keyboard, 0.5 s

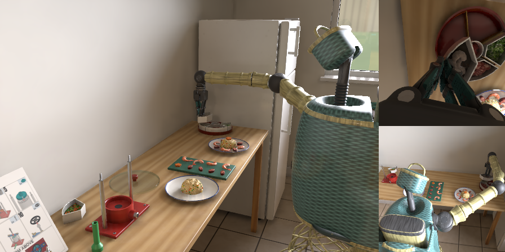R 72 598 2166, 0 100 0, 83 0 -56, 5. Base. Camera 717, 0 30 95, 100 0 0

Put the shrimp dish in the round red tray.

> d19 f4 w61 e10 x5
